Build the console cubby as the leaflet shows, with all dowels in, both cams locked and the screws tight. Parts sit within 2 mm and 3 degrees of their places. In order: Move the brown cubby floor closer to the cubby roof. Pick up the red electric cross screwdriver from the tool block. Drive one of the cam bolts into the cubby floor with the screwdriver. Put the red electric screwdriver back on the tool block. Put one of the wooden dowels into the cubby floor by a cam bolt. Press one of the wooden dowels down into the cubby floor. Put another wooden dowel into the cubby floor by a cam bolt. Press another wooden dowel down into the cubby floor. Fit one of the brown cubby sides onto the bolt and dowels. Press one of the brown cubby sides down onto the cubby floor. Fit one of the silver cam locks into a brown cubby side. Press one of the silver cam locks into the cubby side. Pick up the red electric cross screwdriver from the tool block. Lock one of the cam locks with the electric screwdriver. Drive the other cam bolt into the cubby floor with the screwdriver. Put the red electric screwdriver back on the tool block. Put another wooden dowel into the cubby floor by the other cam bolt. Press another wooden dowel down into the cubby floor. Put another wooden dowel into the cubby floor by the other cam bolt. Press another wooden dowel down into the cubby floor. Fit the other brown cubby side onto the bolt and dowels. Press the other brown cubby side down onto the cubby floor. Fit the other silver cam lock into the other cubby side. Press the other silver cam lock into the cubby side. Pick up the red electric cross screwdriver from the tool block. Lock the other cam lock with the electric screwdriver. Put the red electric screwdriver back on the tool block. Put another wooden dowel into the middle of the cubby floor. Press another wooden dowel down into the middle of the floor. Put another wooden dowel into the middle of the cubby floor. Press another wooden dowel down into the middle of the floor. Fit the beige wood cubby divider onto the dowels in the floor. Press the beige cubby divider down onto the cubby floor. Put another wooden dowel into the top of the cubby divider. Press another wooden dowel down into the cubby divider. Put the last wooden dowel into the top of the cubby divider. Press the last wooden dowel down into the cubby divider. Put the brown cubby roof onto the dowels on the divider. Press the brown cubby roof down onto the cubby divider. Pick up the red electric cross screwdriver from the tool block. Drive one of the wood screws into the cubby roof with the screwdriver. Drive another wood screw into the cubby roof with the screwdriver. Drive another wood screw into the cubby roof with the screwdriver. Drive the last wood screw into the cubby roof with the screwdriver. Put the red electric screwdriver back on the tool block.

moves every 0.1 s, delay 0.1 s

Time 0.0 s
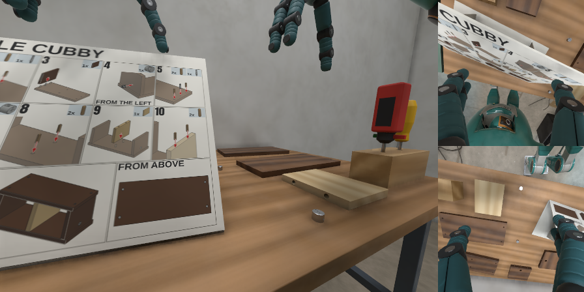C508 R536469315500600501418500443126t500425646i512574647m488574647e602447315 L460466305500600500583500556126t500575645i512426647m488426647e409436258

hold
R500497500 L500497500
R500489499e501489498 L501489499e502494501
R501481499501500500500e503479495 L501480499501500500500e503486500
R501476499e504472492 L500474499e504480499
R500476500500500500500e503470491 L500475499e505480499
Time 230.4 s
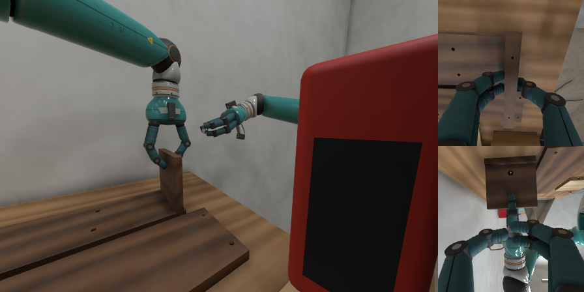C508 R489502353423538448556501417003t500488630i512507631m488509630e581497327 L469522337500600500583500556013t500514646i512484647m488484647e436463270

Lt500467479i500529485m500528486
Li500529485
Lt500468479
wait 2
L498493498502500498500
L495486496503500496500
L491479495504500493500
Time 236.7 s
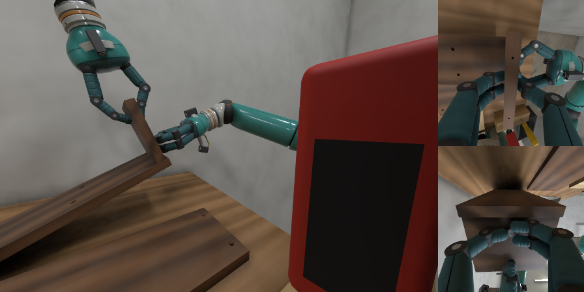C508 R462509333425536444562506421004t500487630i512507631m488509630e566510327 L455495327532592522576461552009t500513644i512486646m488486646e400457251

Rt500496500i500505500m500505500 Lt500468480m500528485
Rt500492501i500511500m500509500
Rt500489500i500512500m500509500
Rt500490500i500508500
Rt500492500
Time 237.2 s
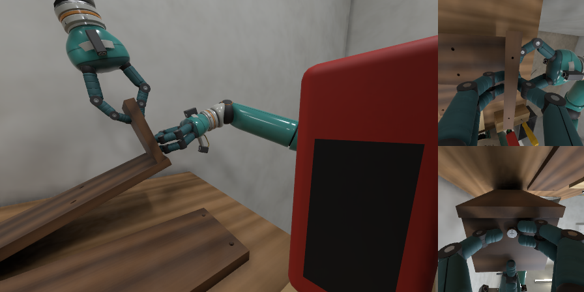C508 R462509333425536444562506421024t500478630i512519631m488519630e566510327 L455495327532592522576461552009t500513644i512486646m488486646e400457251

hold
R501499500t500498500
R502499501
R505498503t500504500
R507497505t500505500
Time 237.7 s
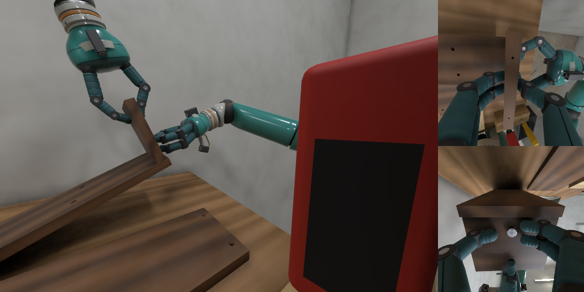C508 R462509333425536444562506421031t500472629i512521631m488521630e566510327 L455495327532592522576461552009t500513644i512486646m488486646e400457251

R508497502t500505500
R509498497500498499500
R509499493500497498500
R508500490500496497500
R505501490500497497500
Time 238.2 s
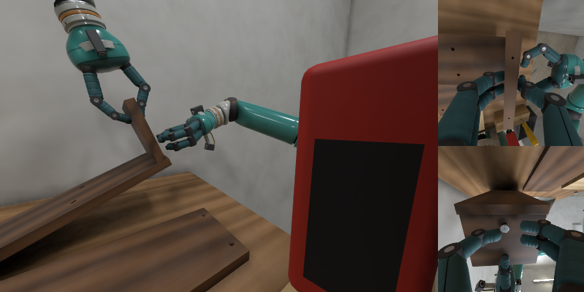C508 R467508332428537442564504423025t500478629i512521631m488521630e568509327 L455495327532592522576461552009t500513644i512486646m488486646e400457251

R500502493500498499500
R497503495e499498501
R495503496e499498501
R495502496e497500501
R495502496e496503500
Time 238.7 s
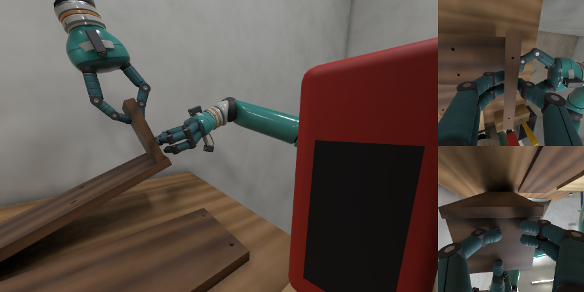C508 R466510329430538440566503425025t500478629i512521631m488521630e569508327 L455495327532592522576461552009t500513644i512486646m488486646e400457251

R495502496
R496501497t500499501
R497501497
hold
Rt500498502
hold
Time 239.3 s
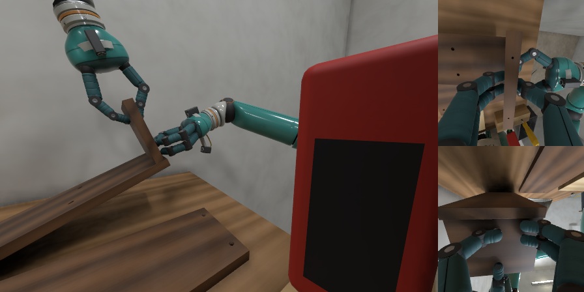C508 R465510328430538440566503425024t500479628i512521631m488521630e568509327 L455495327532592521576462552009t500512644i512486646m488486646e400457251

Rt500498503
hold
Rt500497503
hold
R500499499
R504497502
R510495506
R516493511
R519491513t500501499
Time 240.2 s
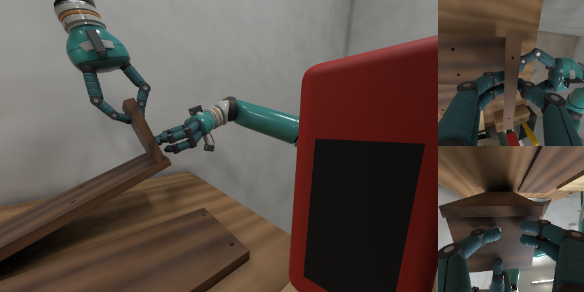C508 R468509330430538440566503425027t500476631i512521631m488521630e569509327 L455495327532592522576461552009t500512644i512486646m488486646e400457251

R519490513
R517491511
R513494509t500501499
R508496505
R504498502
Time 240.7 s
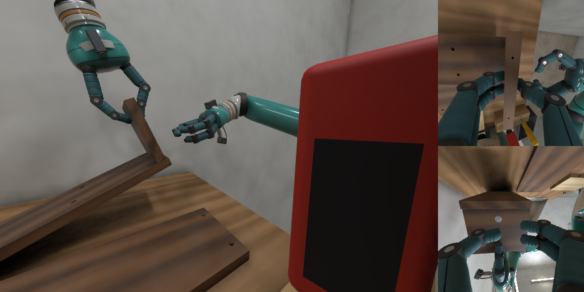C508 R476504336430538440566503425026t500478630i512521631m488521630e573505327 L455495327532592522576461552009t500512644i512486646m488486646e400457251

hold
hold
hold
R503500504500501499500e503495501 L504503502499500501500
R507499509500502499500e506494501 L508509505498500503500
R513498518500504500500e508495500 L512515508496500506500
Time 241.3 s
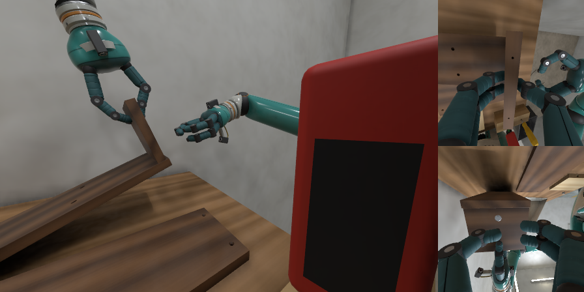C508 R477504337430539440566503425026t500478630i512521631m488521630e574504327 L456495328532592521576462552009t500513644i512486646m488486646e401457252

R519498524499505500500e510495498 L514519510495500508500
R522498527499506500500e511493498 L515521510494500508500
R520499525499506500500 L514521510494500508500
R515499519499504500500 L513522509495500508500
R509498512500503500500 L513522509495500509500
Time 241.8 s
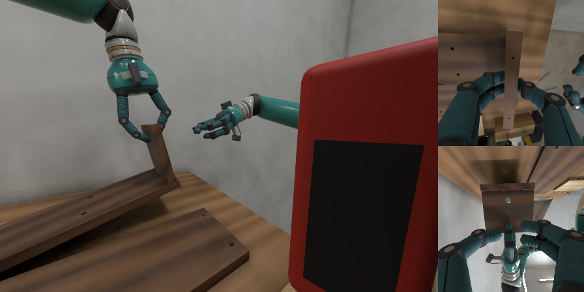C508 R487503349424538447558502419026t500478630i512521631m488521630e579501327 L463507332519598511581478555009t500513644i512486646m488486646e414458261

R504499505 L512521508495500508500
L511519507495500507500
R500500500 L509517506496500507500
L507514505497500506500
L504510503498500503500
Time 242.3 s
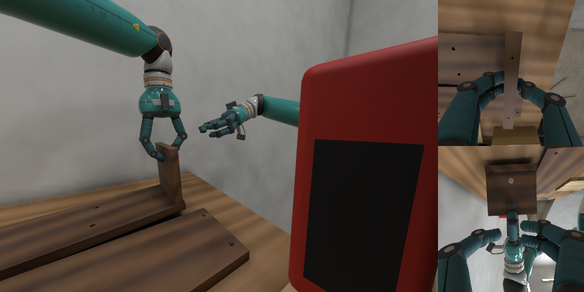C508 R489503353423538449556502417026t500478630i512521631m488521630e580501327 L468519336504600501583496556009t500512644i512486646m488486646e432462269

L501507501
L500503500
L500502499t500475487i500523490m500522490
L500501499t500491496i500508497m500508497
Lt500501500i500499500m500499500
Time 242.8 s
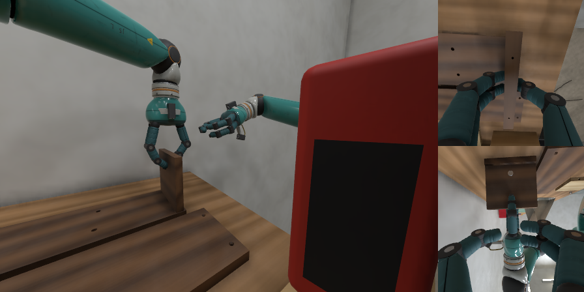C508 R489503353423538449556502417026t500478630i512521631m488521630e580501327 L470522337501600500583499556009t500513644i512486646m488486646e436463270

Lt500502500i500498500m500498500
L500501500t500502500i500497500m500497500
Lt500503500i500496500m500496500
L500500500500500501500t500513500i500488500m500488500
Lt500514500i500487500m500488500
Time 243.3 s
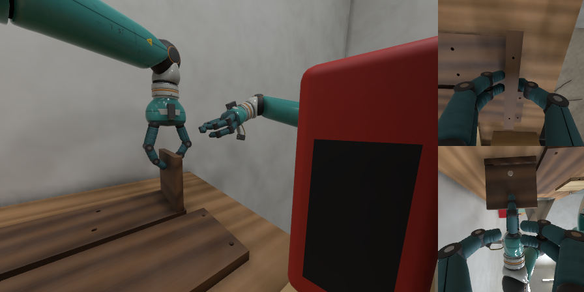C508 R489503353423538449556502417026t500478630i512521631m488521630e580501327 L469523337501600500583500556019t500518645i512482647m488482646e436464270

hold
Lm500495500
hold
hold
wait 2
Re503493501
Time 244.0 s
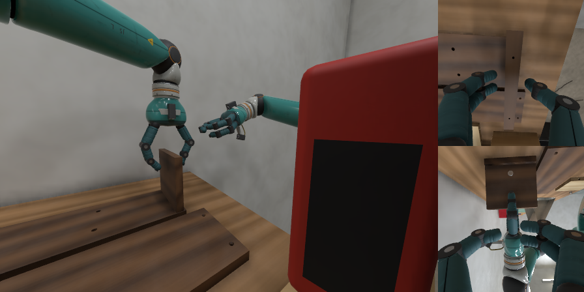C508 R489503353423538449556502417026t500478630i512521631m488521630e580501327 L469522337500600500583500556043t500531645i512470647m488470646e436463270

Re507484503
Re509478504
Re509477503
R500500500500500500500e507477503
R500500500e505477503
